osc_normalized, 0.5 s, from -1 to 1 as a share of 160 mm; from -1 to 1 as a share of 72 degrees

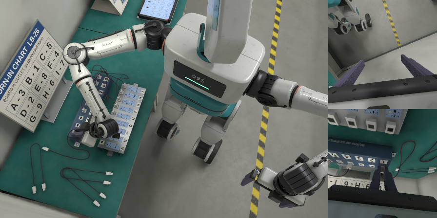R 487 -385 76, 19 -69 -70, 97 26 0, 12. L 362 377 259, 0 0 -100, 0 100 0, 128. Base. Camera 646 137 1183, -37 -20 -91, -51 86 2

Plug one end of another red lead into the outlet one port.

[-0.006, 0.001, 0.031, -0.001, 0.002, 0.002, 0.61, 0.000, 0.000, 0.000, 0.000, 0.000, 0.000, -1.00, 0.000, 0.000, 0.000]
